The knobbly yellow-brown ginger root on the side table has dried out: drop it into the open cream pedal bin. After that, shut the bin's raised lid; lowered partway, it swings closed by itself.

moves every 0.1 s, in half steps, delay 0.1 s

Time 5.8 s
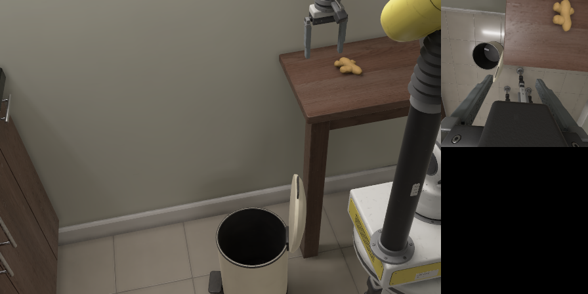C545 R556724555500600500598500518080e587629482

hold
R507508512500496500500
R521518532500490500500
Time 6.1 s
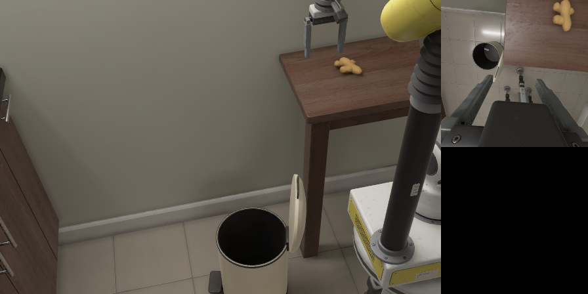C545 R556724555500600500598500518080e587629482

R536532556500484500500
R546542575500480500500
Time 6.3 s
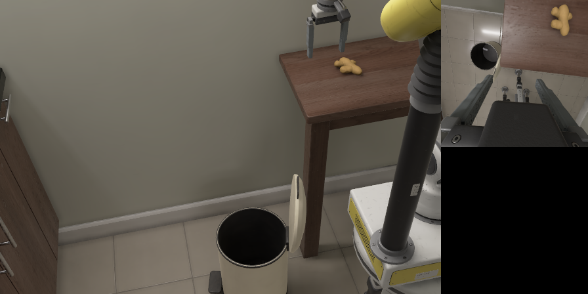C545 R559726559500600500597500523080e587630484

R554550585500478500500
R557552590500476500500
